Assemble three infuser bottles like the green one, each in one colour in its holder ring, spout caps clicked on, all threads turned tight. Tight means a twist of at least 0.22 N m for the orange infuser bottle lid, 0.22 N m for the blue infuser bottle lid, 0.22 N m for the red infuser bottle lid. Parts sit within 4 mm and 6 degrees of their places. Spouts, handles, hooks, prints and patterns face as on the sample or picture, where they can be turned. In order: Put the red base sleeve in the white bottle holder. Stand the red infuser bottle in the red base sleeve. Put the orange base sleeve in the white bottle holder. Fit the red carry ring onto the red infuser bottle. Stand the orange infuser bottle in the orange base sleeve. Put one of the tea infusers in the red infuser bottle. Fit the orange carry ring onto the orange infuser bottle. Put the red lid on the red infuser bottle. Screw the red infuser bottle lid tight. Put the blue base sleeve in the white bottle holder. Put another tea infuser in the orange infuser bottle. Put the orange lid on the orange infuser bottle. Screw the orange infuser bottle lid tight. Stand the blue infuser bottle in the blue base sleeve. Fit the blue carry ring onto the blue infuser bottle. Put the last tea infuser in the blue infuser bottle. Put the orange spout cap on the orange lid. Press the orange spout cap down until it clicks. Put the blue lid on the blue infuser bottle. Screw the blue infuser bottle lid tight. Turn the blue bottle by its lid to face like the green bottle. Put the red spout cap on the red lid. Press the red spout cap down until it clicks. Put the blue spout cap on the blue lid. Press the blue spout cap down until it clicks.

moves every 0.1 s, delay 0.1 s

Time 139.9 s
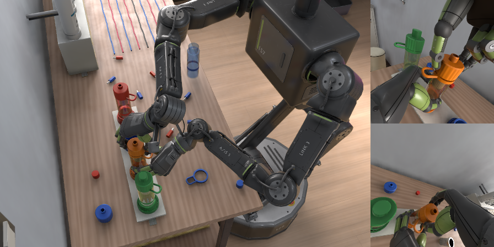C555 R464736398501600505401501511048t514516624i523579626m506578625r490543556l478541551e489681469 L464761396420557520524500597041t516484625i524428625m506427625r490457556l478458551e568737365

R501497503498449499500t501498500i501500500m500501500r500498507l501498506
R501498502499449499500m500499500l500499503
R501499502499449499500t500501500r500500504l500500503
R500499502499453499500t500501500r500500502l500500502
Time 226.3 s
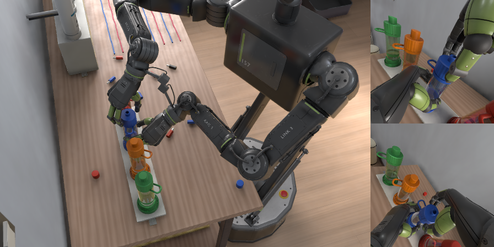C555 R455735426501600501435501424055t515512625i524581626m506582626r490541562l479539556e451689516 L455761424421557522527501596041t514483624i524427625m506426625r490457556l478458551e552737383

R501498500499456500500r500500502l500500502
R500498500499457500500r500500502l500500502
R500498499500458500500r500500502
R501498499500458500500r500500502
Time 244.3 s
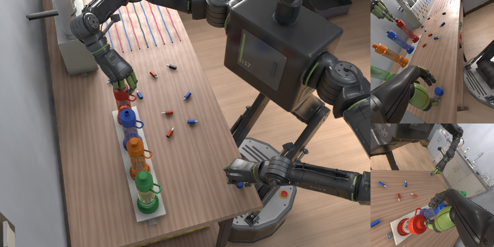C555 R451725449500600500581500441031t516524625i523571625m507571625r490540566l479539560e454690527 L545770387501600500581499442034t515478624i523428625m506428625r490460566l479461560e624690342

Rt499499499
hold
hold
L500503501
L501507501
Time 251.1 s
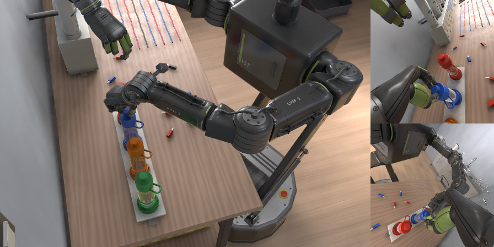C555 R451689449500600500581500441032t515523624i523571625m507571625r490540566l479539560e452678519 L454730424501600500581499441017t515470624i524437625m505439625r490457556l478458551e539680373

Lt500505500i500495500m500495500
Lt500506500i500493500m500492500r500502504l500502504
Li500496500l500501503
L501497500t501502500m501496500r500502507l501502506
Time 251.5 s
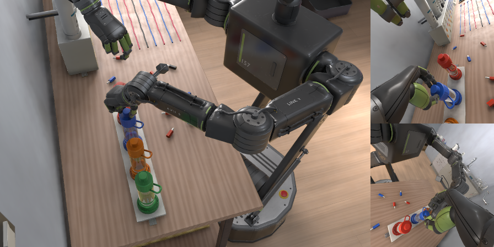C555 R451689449500600500581500441032t515523624i523571625m507571625r490540566l479539560e452678519 L454730424501600500581499441027t514475624i524432625m506433625r490457557l478459552e539680373

L501491500r500500504l500500503
L500485501r500500504l500500503
L494486505r500500502l500500502
L488492508i500500501r500500502
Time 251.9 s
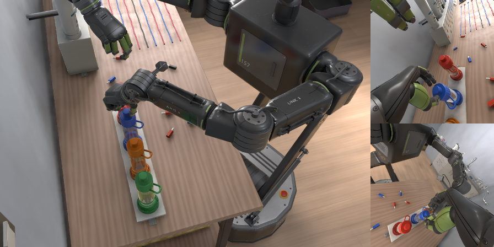C555 R451689449500600500581500441032t515523624i523571625m507571625r490540566l479539560e452678519 L454727424501600500581499441032t515477624i524430625m506429625r490459563l478460557e539678374

L488499508r500500502
L491504506l501500501
L496508503500500501500r500501501
L500510500
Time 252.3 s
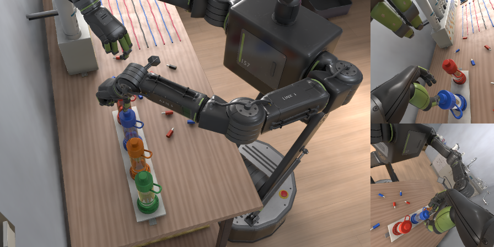C555 R451689449500600500581500441032t515523624i523571625m507571625r490540566l479539560e452678519 L448726427501600500581499441032t515477624i524430626m506429625r490459566l478460559e535679380

L503513499t500500501l500501501e498505501
L502516499
L501518500
L500520500
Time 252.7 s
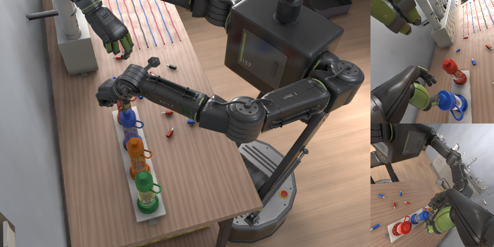C555 R452688449500600500581500442032t515523624i523571625m507571625r490540566l479539560e452678518 L448727427500600500581500442031t515476624i524430626m506429625r490460566l479461560e535680381

hold
L501518499
L501512498t501501502
L501504498
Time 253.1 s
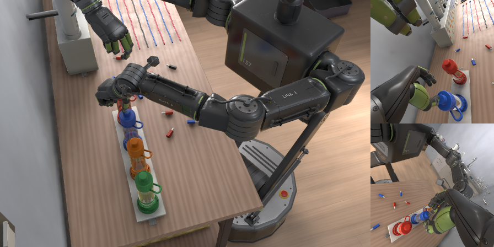C555 R452688449500600500581500441032t515523624i523571625m507571625r490540566l479539560e452678518 L448727427501600499581499442032t514476624i524430626m506429625r490460566l479461560e534680382

L501497499
L502492499
L503492499
Lt500500499
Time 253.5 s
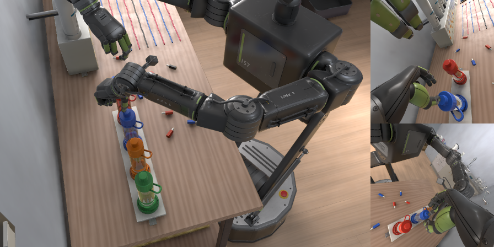C555 R451689449500600500581500441032t515523624i523571625m507571625r490540566l479539560e452678518 L448726427501600499581498441033t515477626i524430626m506429625r490460566l479461560e535679381

L503497500t500499499
hold
L502498500
L506493499
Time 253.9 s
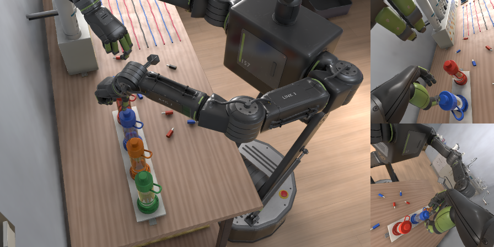C555 R452688449500600500581500442032t515523624i523571625m507571625r490540566l479539560e452678519 L448725427500600499581500441032t515477625i524430626m506429625r490460566l479461560e535679380

R502499500 L513487498t500498500i500501500
L526489495t500499500m500501501e515488480
L538494492t500506500i500494500m500495501e523486471
L548500489t500515500i500485500m500486500
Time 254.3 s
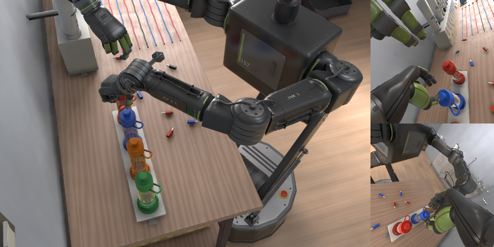C555 R451689449500600500581500441032t515523624i523571625m507571625r490540566l479539560e452678519 L453721426500600499581500441030t515475625i524430626m506430625r490460566l479461560e539675375

L552504488
L553507488
L553508489
L553509489e536497474
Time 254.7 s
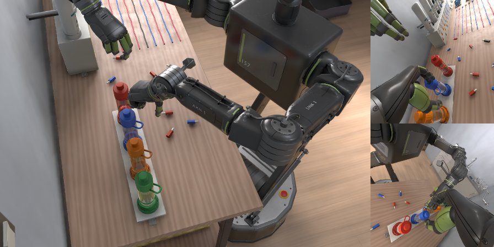C555 R452689449500600500581500441032t515523624i523571625m507571625r490540566l479539560e452678519 L475723421499600500581500442058t515489625i524416626m507416625r490460566l479461560e554672360

L551510489e536497477
L546509491e533500481
L539508492e527503486
L528506494e520503490
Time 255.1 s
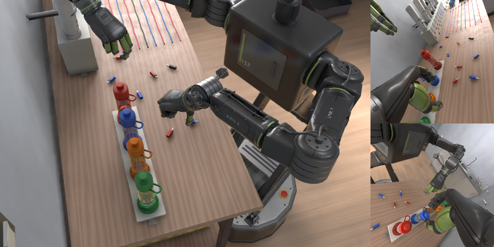C555 R452689449500600500581500441032t515523624i523571625m507571625r490540566l479539560e452678519 L497727417499600500581500442060t515490625i524416626m507416625r490460566l479461560e570671349

L519504496e513502494
L510502499e506501497
Le501499500
L501499500
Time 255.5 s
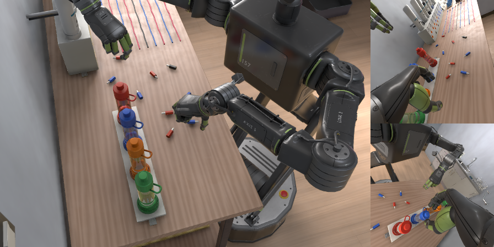C555 R452689449500600500581500441032t515523624i523571625m507571625r490540566l479539560e452678519 L505729415500600500581500441060t515490625i524416626m507416625r490460566l479461560e576671346

hold
hold
hold
hold
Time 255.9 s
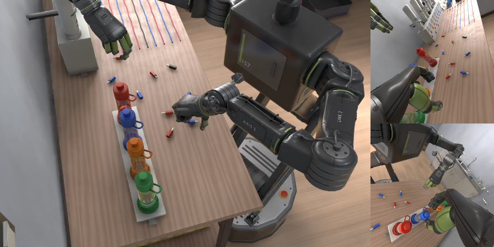C555 R451689449500600500581500441032t515523624i523571625m507571625r490540566l479539560e452678519 L505729415500600500581500441060t515490625i524416626m507416625r490460566l479461560e576671346

hold
hold
hold
hold
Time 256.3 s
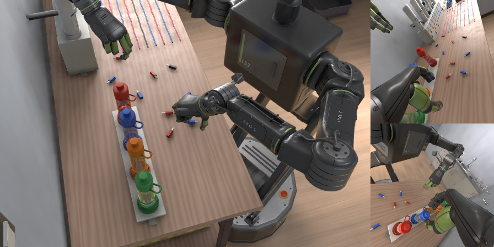C555 R451689449500600500581500441032t515523624i523571625m507571625r490540566l479539560e452678519 L505729415500600500581500441060t515490625i524416626m507416625r490460566l479461560e576671346

hold
hold
hold
hold
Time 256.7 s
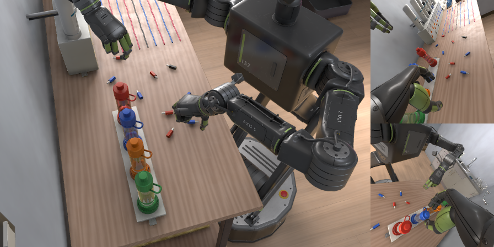C555 R451689449500600500581500441032t515523624i523571625m507571625r490540566l479539560e452678519 L505729415500600500581500441060t515490625i524416626m507416625r490460566l479461560e576671346

done
